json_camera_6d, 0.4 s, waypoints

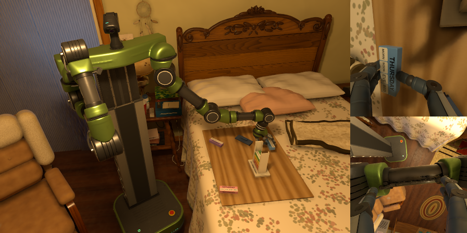R -356 -66 997, 6 83 55, 49 45 -74, 126, tips 0 -75 146, 12 74 147, -12 74 147. L 590 191 1616, 41 78 47, -91 35 22, 28, tips 0 -15 130, 12 -60 149, -12 -60 149. Base. Camera 1881, -7 -83 -55
{"right": {"position": [-0.356, -0.066, 0.997], "rotation": [0.867, -0.321, 0.381, 0.494, 0.454, -0.741], "gripper": 0.126, "thumb": [0.000, -0.075, 0.146], "index": [0.012, 0.074, 0.147], "middle": [-0.012, 0.074, 0.147]}, "left": {"position": [0.590, 0.191, 1.616], "rotation": [-0.013, 0.520, -0.854, -0.911, 0.346, 0.225], "gripper": 0.028, "thumb": [0.000, -0.015, 0.130], "index": [0.012, -0.060, 0.149], "middle": [-0.012, -0.060, 0.149]}, "base": [0.000, 0.000, 0.000]}

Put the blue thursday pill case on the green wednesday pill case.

{"right": {"position": [-0.356, -0.066, 0.998], "rotation": [0.867, -0.321, 0.380, 0.494, 0.454, -0.742], "gripper": 0.126, "thumb": [0.000, -0.075, 0.146], "index": [0.012, 0.074, 0.147], "middle": [-0.012, 0.074, 0.147]}, "left": {"position": [0.613, 0.128, 1.560], "rotation": [-0.647, 0.370, -0.667, -0.685, 0.103, 0.721], "gripper": 0.013, "thumb": [0.000, -0.025, 0.121], "index": [0.012, -0.043, 0.151], "middle": [-0.012, -0.043, 0.151]}, "base": [0.000, 0.000, 0.000]}
